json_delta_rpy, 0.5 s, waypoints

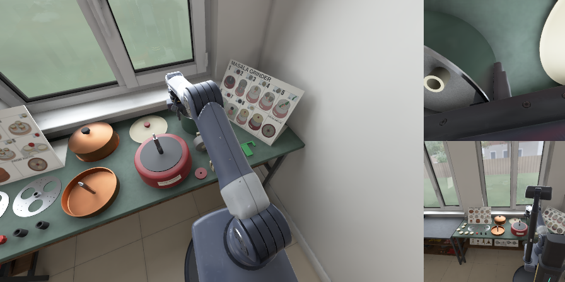R 693 143 67, -1 4 -100, -1 100 4, 3. Base. Camera 16 136 719, 59 -15 -80, -24 -97 0

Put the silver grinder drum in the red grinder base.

{"arm": {"position": {"x": -24.2, "y": 17.5, "z": 177.7}, "rotation": {"roll": -2.1, "pitch": -0.3, "yaw": 8.1}, "grip": 0.00}}
